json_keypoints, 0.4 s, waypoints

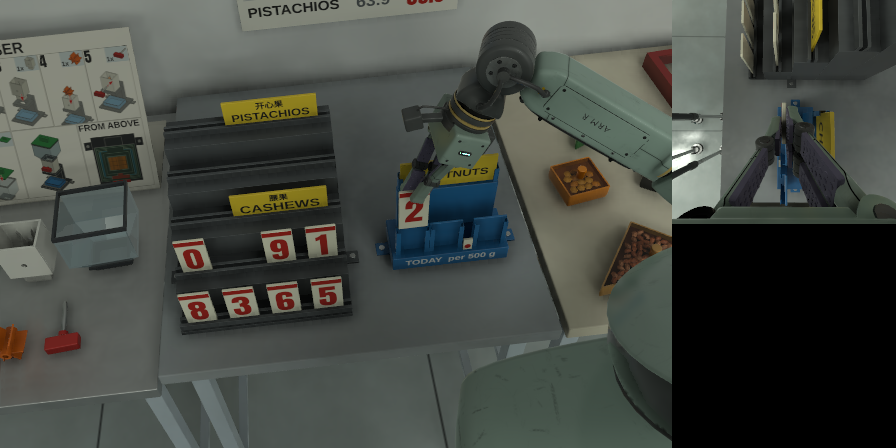R 651 102 179, 2 40 -92, 100 -4 0, 4. Base. Camera -4 275 945, 62 -4 -78, -14 -99 -5
{"arm": {"points": [648.6, 54.3, 289.2, 638.9, 102.4, 179.0, 662.9, 101.5, 179.1]}, "base": [0.0, 0.0, 0.000]}

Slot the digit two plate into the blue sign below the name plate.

{"arm": {"points": [648.5, 54.1, 267.7, 640.8, 102.1, 157.5, 660.8, 101.3, 157.6]}}
